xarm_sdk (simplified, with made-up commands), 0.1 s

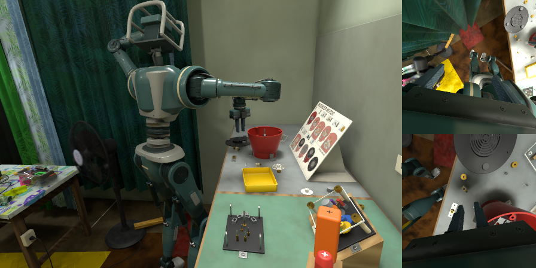R 401 -179 136, 0 0 -100, 95 -32 0, 24. L 247 252 523, 0 0 -100, 0 -100 0, 110. Base. Camera -626 -987 541, 63 71 -30, 73 -68 -8
right.set_servo_cartesian([400.9, -178.8, 136.4, 179.9, -0.2, 71.1])
right.set_gripper_position(184)
left.set_servo_cartesian([246.9, 251.9, 522.9, 180.0, 0.0, 0.0])
left.set_gripper_position(850)
base.move(0.0, 0.0, 0.0)

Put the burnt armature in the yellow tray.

right.set_servo_cartesian([408.4, -206.8, 164.4, 179.9, -0.2, 61.6])
left.set_servo_cartesian([246.8, 251.7, 523.0, 180.0, 0.0, 0.0])
